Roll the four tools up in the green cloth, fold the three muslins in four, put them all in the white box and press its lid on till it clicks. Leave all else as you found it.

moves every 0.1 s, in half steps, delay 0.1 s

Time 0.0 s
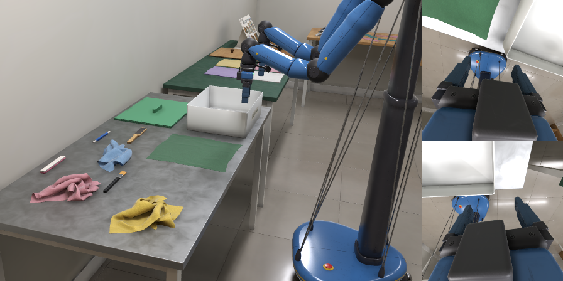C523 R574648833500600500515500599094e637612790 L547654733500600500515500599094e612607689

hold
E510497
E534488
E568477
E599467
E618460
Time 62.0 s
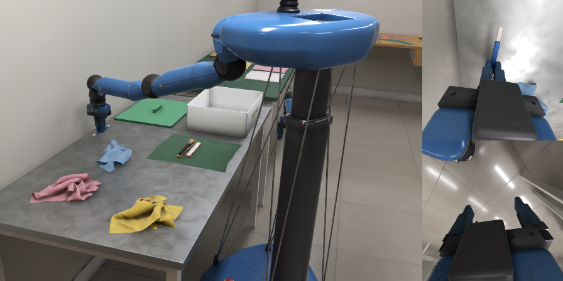C523 R608722781500600500438500578094e607684704 L384696731502599512595502469009e450627682

R500462500e500460500 L500462500e502464499
R500462500e500460500 L500462500e500460500
R500460500e500460500 L499460498e500460500
R500458500e500460500 L501458498e500462500
R500458500e500460500 L502458499e500460500
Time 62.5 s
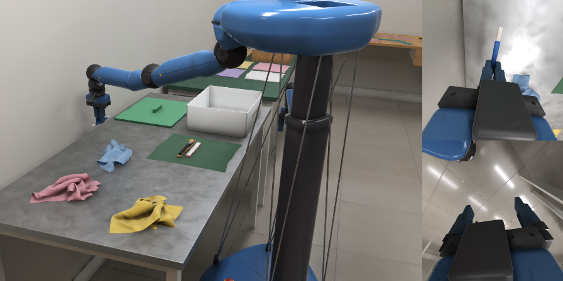C523 R608711781500600500438500578094e607673704 L384684731502599512595502469009e451617682

R500460500e500460500 L500460500e500458500
R500460500e500460500 L500460500e500458500
R502462499e499460498 L500462500e500458500
R502462499e499460498 L500462500e500460500
R499460498e500460500 L500460500e500462500
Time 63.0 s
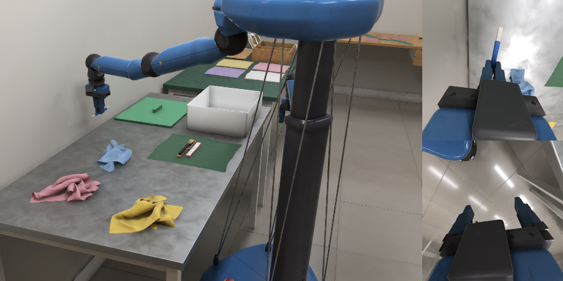C523 R608700781500600500438500578094e607661704 L384673731502599512595502469009e451606682

R500460500e500460500 L500458500e500462500
R500464500e500460500 L502462499e500460500
R500470500e499460496 L502472499e498454501
R500482500e499472496 L500484500e498466501
hold
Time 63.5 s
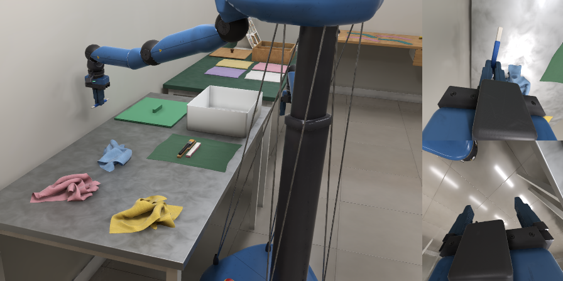C523 R608690781500600500438500578094e607650704 L385664731502599512595502469009e451594682

hold
hold
R500498500
hold
L506500498
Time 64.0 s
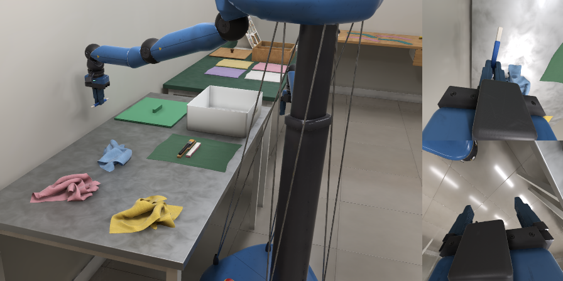C523 R608690781500600500438500578094e607649703 L384664731502599512595502469009e450593682

L523508493
L541518490501500502500
L556526486
L568530482501500502500
L578532482501500502500
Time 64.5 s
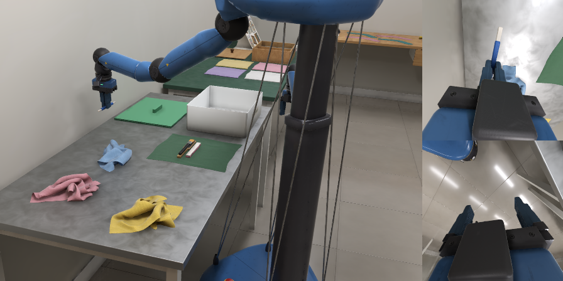C523 R608690781500600500438500578094e607649703 L394668728500599512595504469009e459610678

L586534479501498502500
L591536476
L593536477501500502500
L593536477
L593534475500498500500
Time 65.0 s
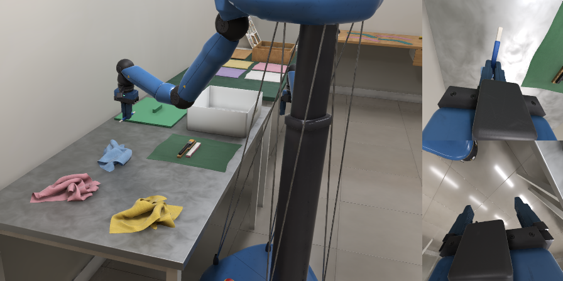C523 R608690781500600500438500578094e607649703 L418678723497599513595507470009e480633669

L589530476
L583526478
L581522477
L583520476
L585518476499500498500
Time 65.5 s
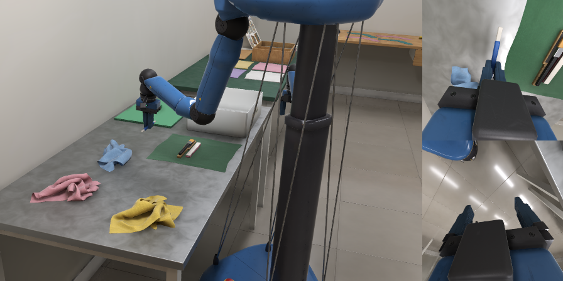C523 R608690781500600500438500578094e607649703 L442685716497599513595507471009e500644657

L585518476499498496500
L585516476499498496500
L585514476499500496500
L581514477498500494500
L575514478
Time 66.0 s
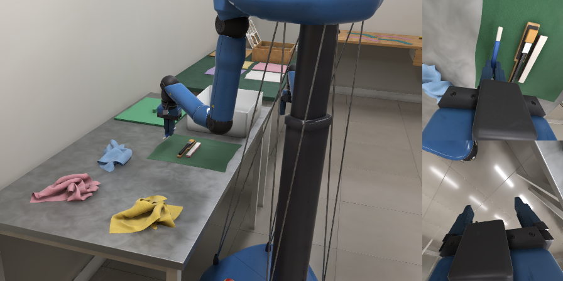C523 R608690781500600500438500578094e607649703 L466690710499599512596504471009e516649644

L567514481499500496500
L560514483
L550514486501498498500
L540514488
L535514490
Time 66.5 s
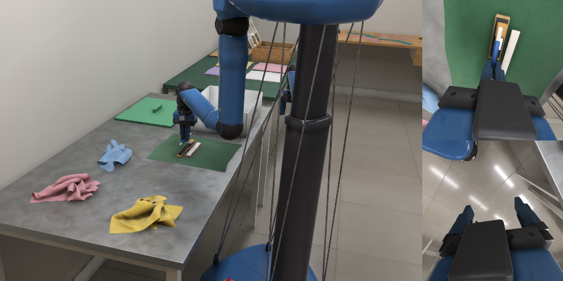C523 R608690781500600500438500578094e607649703 L483694705501599512596502472009e525649633

L531514491
L526512490
L521512494
L513512496
L508512498
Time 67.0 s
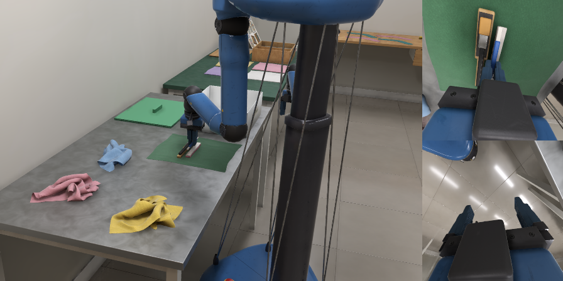C523 R608690781500600500438500578094e607649703 L490697703502599512596502472009e528648627

L502514499
L500512500
L500508500
L500506500
hold
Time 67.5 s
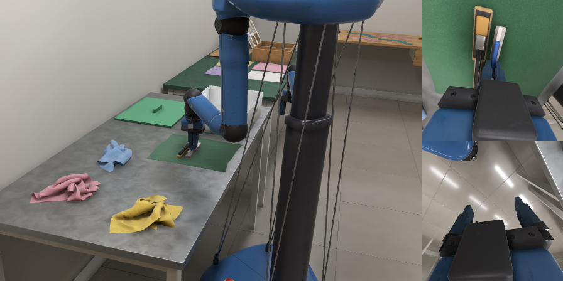C523 R608690781500600500438500578094e607649703 L490701703502599512596502472009e528648626

hold
L499502498
L500504500498502501509
L500504500
L500500500500500500510
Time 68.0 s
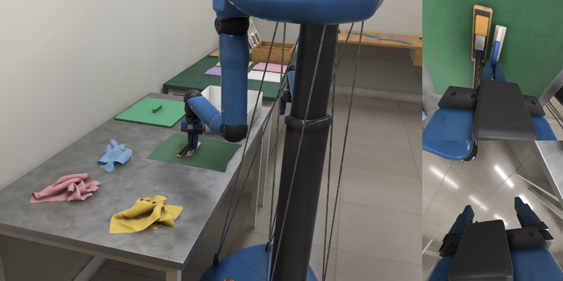C523 R608690781500600500438500578094e607649703 L490701703502599511596502471009e528648626

L500500500500500500508
hold
hold
L500498500
hold
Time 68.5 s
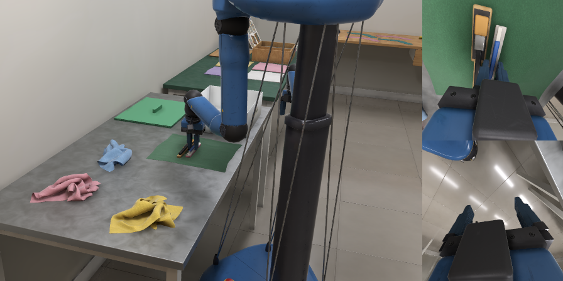C523 R608690781500600500438500578094e607649703 L490702703502599511596502471017e528648626

hold
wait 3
R500496500 L500496500
R500484500e500484500 L500484500e500484500
R500468500e499466498 L500468500e500466500
R500456500e500458500 L500456500e500458500
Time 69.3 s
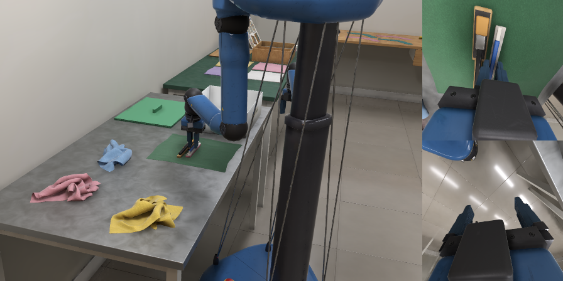C523 R608687781500600500438500578094e607648704 L490699703502599511596502471017e528647626

R501448498e501460502 L502448499e500460500
R500452500e501460502 L500452500e500460500
R500460500e500460500 L500460500e500460500
R500462500e500460500 L500462500e500460500
R500460500e500460500 L500460500e500460500
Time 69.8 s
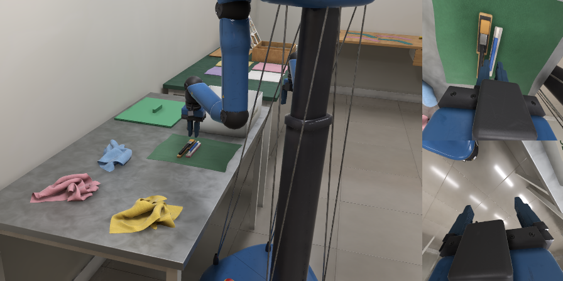C523 R608675781500600500438500578094e607636704 L490686703502599511596502471017e528636626

R500462500e500460500 L499462498e502460499
R500470500e499460498 L499472498e502460499
Re499474496 L500486500e502474499
hold
L500500500
